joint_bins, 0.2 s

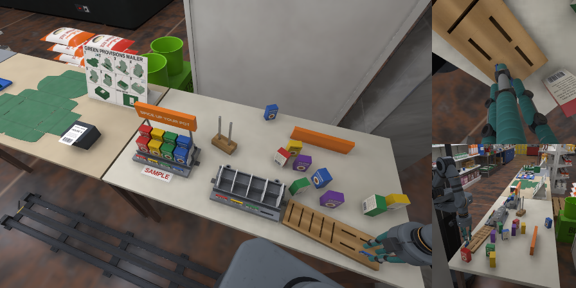R joints 86 -77 36 128 -3 18 -109, 362 -200 68, 0 1 -100, 100 7 0, 28. Torso joints 791. Base. Camera 3 207 815, 50 31 -81, 52 -85 0

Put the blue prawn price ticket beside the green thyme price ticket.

129 130 130 126 128 128 125 57 128 128 128 128
